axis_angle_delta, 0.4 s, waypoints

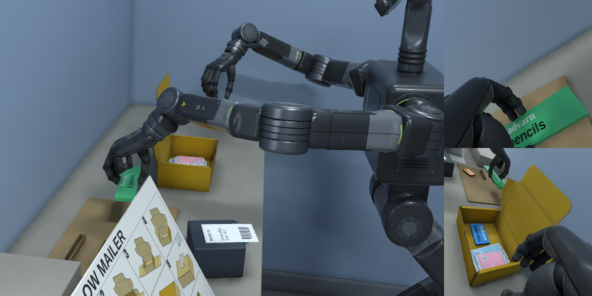R 492 -317 1023, -1 24 -97, 66 73 17, 39, tips 15 20 125, 21 74 125, 4 74 125, -12 75 121, -28 77 109. L 674 172 934, 3 0 -100, -99 -13 -3, 40, tips 15 -15 124, 23 -69 125, 6 -69 125, -10 -43 56, -22 -42 51. Base. Camera 404 1346 1502, 4 -93 -37, -99 -7 8

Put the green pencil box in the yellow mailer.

right position: -0.1 0.0 0.0; rotation: -0.98 0.05 -0.19 0.1; gripper: 4.0; thumb: 0.0 0.0 0.0; index: 0.0 0.0 0.0; middle: 0.0 0.0 0.0; ring: 0.0 0.1 0.0; little: 0.0 0.1 0.0
left position: -13.2 -8.8 3.0; rotation: -0.01 -0.16 -0.99 3.6; gripper: 2.5; thumb: 0.1 -1.8 -0.3; index: -0.1 0.9 -0.2; middle: 0.0 0.9 -0.3; ring: 0.0 0.1 0.0; little: 0.1 0.0 0.0
base: 0.0 0.0 0.0
